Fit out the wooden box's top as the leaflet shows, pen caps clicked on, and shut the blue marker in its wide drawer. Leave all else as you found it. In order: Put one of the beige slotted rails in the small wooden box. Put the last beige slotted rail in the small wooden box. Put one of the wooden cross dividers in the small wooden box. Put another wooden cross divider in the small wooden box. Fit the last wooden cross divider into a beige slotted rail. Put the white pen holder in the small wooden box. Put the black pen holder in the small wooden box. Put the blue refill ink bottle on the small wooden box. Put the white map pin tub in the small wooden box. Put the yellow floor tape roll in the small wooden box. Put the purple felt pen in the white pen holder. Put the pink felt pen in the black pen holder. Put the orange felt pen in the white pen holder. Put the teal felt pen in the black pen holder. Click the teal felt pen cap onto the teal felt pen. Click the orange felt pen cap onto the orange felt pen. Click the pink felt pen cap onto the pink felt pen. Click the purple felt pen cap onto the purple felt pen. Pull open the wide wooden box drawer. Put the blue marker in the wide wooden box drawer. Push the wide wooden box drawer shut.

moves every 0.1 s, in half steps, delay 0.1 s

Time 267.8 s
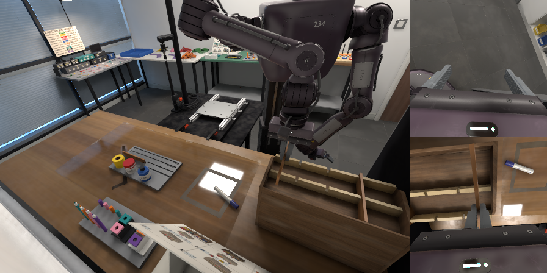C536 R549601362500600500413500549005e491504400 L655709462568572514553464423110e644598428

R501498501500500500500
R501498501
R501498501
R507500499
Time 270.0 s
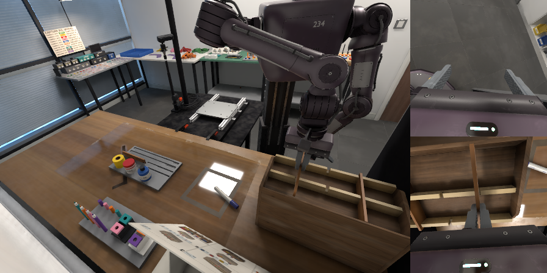C536 R559607355500600500413500549005e502508393 L655709462568572514553464423110e644598428

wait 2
R500500503
R500502503
R500506503
R500510503
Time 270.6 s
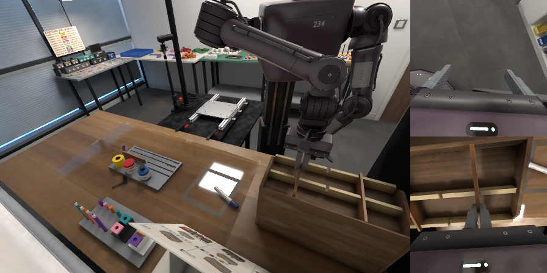C536 R559608356500600500413500549005e502508393 L655709462568572514553464423110e644598428

R500510503500502500500
R500510503
R500510503500500500500
R500510503
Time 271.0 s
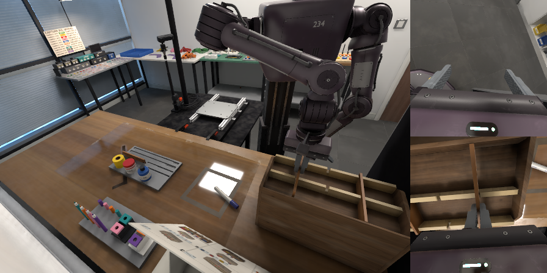C536 R559610356500600500413500550005e503510393 L655709462568572514553464423110e644598428

R500510503
R500510503
R500508503
R501508501
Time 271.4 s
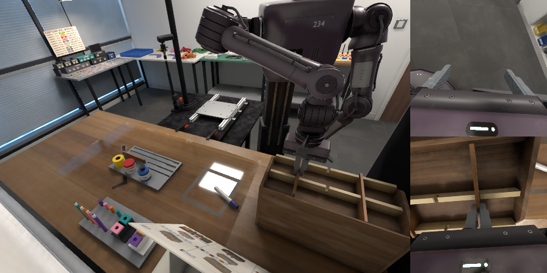C536 R559613356500600500413500550005e503511392 L655709462568572514553464423110e644598428

R501510501
R500510503
hold
hold
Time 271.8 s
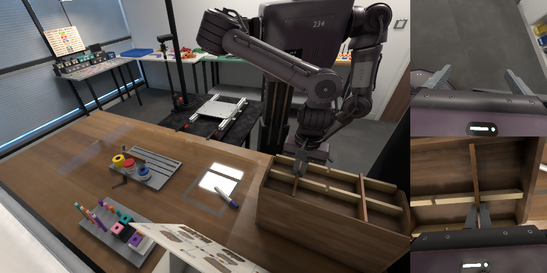C536 R559615356500600500413500550005e503513392 L655709462568572514553464423110e644598428

hold
R500498503500500500511
hold
hold
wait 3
